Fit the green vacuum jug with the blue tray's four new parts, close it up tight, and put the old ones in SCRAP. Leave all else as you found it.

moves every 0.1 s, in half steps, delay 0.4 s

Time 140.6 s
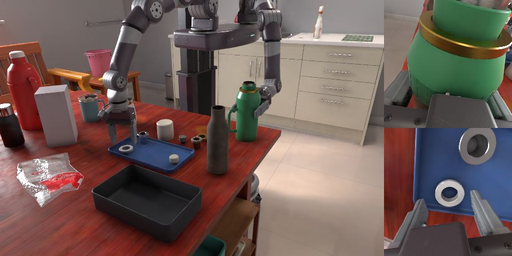C524 R436615481500600499599500483069e464504515 L548596501437521425423501564086e584520571

R506540506
R503530504e499534497
R501516503e499520497
R501504503e498510499
Re500504500
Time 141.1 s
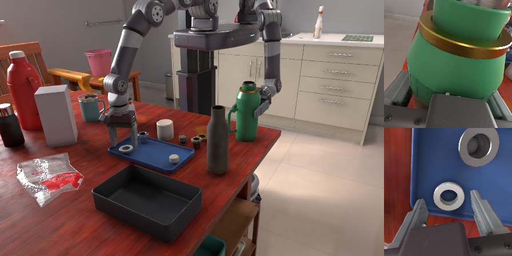C524 R436619481500600500599500483069e465508515 L548596501437521425423501564086e584520571

R501498503500500500478
hold
hold
R501498503500500500495
hold
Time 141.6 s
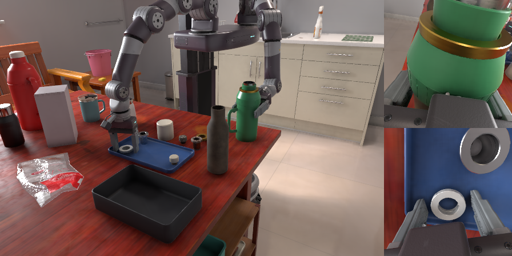C524 R437624481500600500599500483069e465512515 L548596501438521425423501564086e584520571

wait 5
R503474504
R507450504500498500500
R523444508500482500500
R542452511501462498500
R567452514501440498500
R588448519501424498500
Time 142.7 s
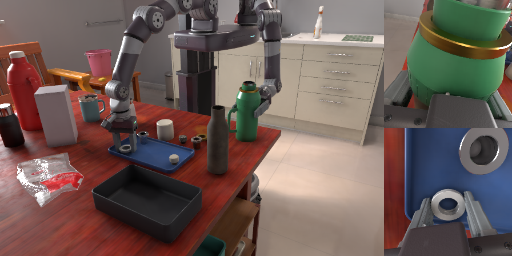C524 R437622481500600500599500483050e464510515 L548596501438521425423501564086e584520571

R606442524501410498500
R616438525501400498500
R619436524501396498500
R618436526502396496500
R620436527502396496500
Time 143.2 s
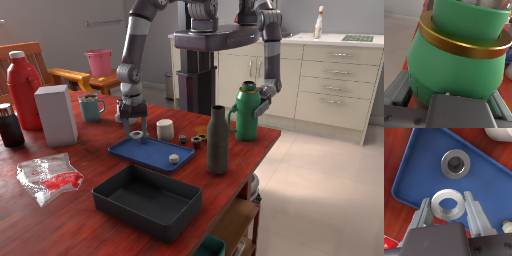C524 R450609484499600500597501523050e471491513 L548596501437521425423501564086e584520571

R620436527502396496500
R618436526502394496500
R614440526502394496500
R612442525501390498500
R612442525501388498500
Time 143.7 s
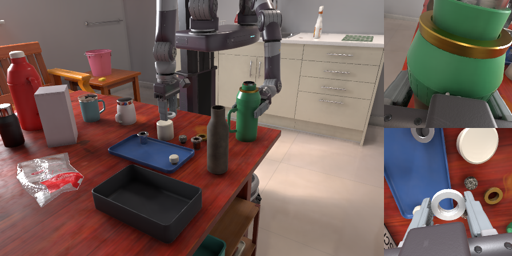C524 R481593490499600499539501592050e490470513 L548596501437521425423501564086e584520571

R612442525503388499500
R613444523504388497500
R615448524502386496500
R612454525502388496500
R604466523501398498500
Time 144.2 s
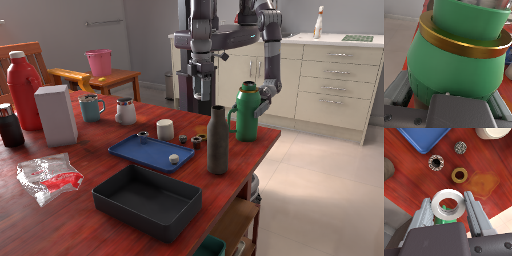C524 R514576496499600499437500577050e517452522 L548596501437521425423501564086e583520571

R594476520501408498500
R578486516502422496500e544494508 Le501498498
R561490513502438496500
R545494509501454498500
R530496507500470500500
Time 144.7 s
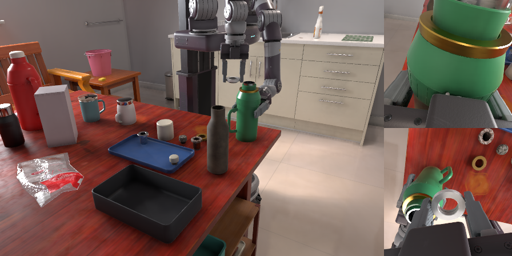C524 R543564502499600500400499491050e533445532 L548596501437521425423501564086e583520571

R515496506500484500500
hold
hold
R501498503
R501500503498500499500
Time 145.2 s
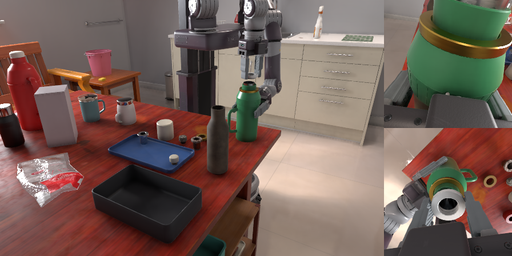C524 R555563504499600500414500450050e538445533 L548596501437521425423501564086e583520571

R498506508492500493500
R493512512485500490500
R491516516483502489500
R492516514485500490500
R495512509491500495500
R497508505
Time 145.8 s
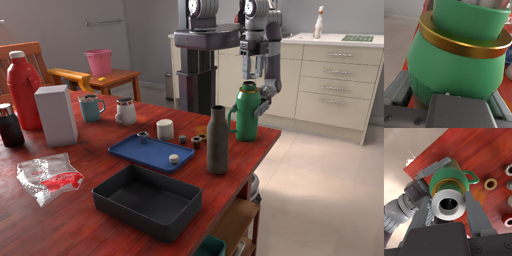C524 R556564504502600497415500447050e538444534 L548596501437521425423501564086e583520571

R499504506
R498502508
R498502508502500501500
R497504505504500502500
R498504504509500505500
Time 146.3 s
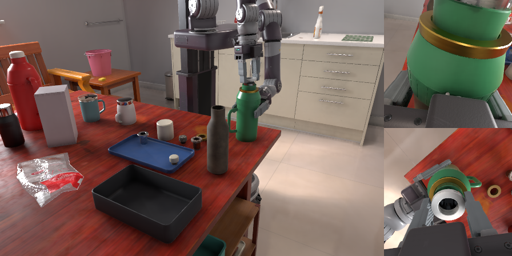C524 R554568506508599488415500448050e537445535 L548596501437521425423501564086e583520571

R499506502513500509500
R502504501515500510500
R502502501511500508500
hold
hold
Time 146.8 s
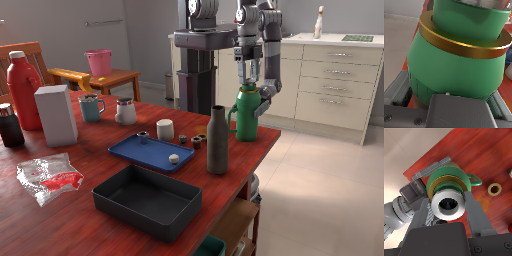C524 R554569507505600493415501448050e539447533 L548596501437521425423501564086e583520571

hold
hold
R501498503500500500519
hold
hold
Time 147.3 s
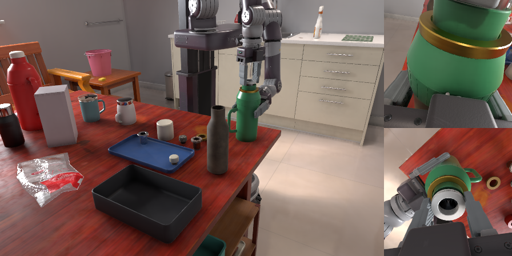C524 R554570507500600499415500448050e540448531 L548596501437521425423501564086e583520571

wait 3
R499496502
R499478502
R496458503500500500508
R479452500
R453462499
R421488498500498500500
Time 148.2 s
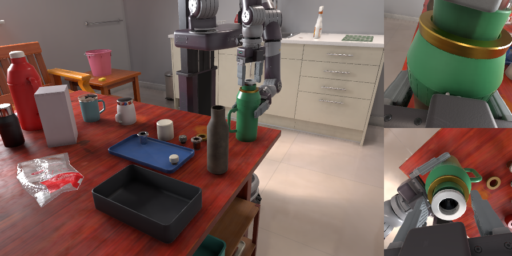C524 R554569507500600500415500448069e540448531 L548596501437521425423501564086e583520571

R398514499
R386534504502498501500
R386546508
R390558517
R394566522
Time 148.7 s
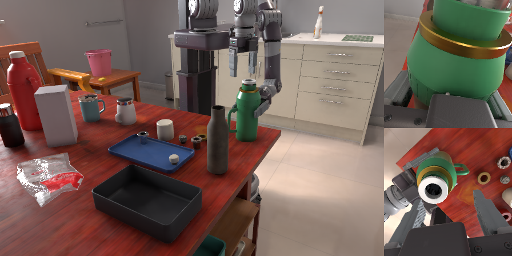C524 R545561506501600499415500447077e531441535 L548596501437521425423501564086e583520571

R397568526
R397570530497502501500
R399570538
R403568543498504499500
R406566546
